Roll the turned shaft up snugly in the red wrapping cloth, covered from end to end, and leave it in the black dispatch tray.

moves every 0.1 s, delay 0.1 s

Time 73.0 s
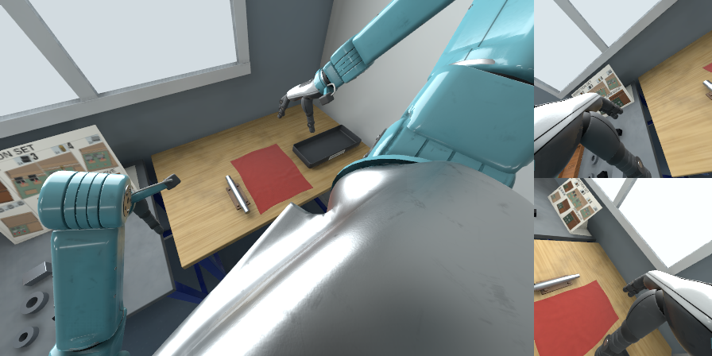C553 R519594374500600500424500565096t515488623i521606624m504606625e569492325 L426601299500600500576500435096t515512623i521394624m504394625e433599228 E450553

hold
B501498496
B503491486
B506482473
B509473460
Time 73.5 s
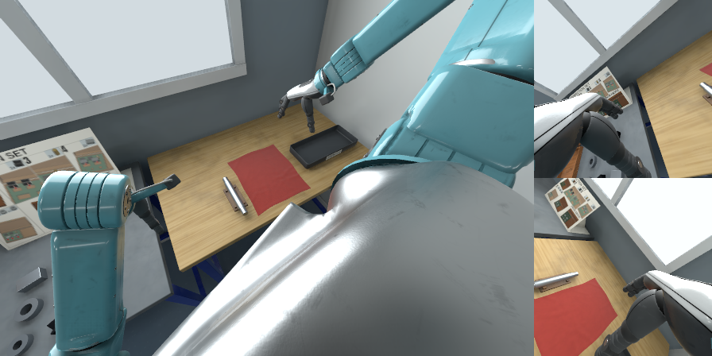C553 R519593374500600500424500565096t515488623i521606624m504606625e570492325 L427601299500600500576500435096t515512623i521394624m504394625e434599229 E450553

B511465449
B513459440
B514455433
B514452428
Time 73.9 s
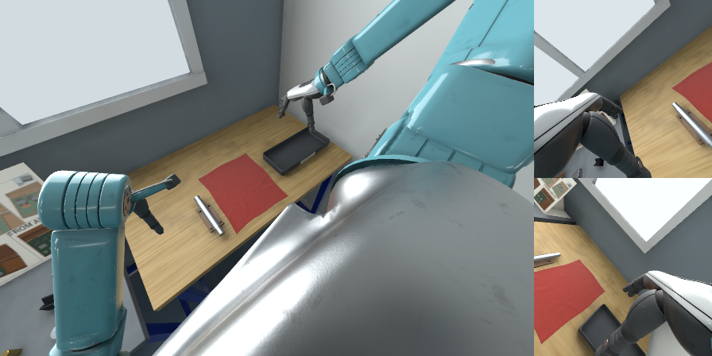C553 R519594374500600500424500565096t515488623i521606624m504606625e570492325 L426601299500600500576500435096t515512623i521394624m504394625e433599228 E450553

B514451427
B515452428
B514454431
B513458437
